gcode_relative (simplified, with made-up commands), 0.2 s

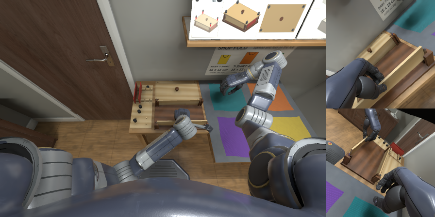R 521 -373 172, -1 1 -100, 1 100 1, 15, tips 15 32 124, 21 62 125, 3 62 125, -13 62 122, -27 64 109. L 369 -113 106, 3 0 -100, -99 15 -2, 0, tips 16 -40 125, 21 -56 126, 5 -54 125, -12 -51 122, -27 -51 109. Base. Head 0 60. Camera 100 -2 725, 50 0 -87, 0 -100 0

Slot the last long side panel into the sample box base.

T2 G91 G1 X0.0 Y0.0 Z-7.6
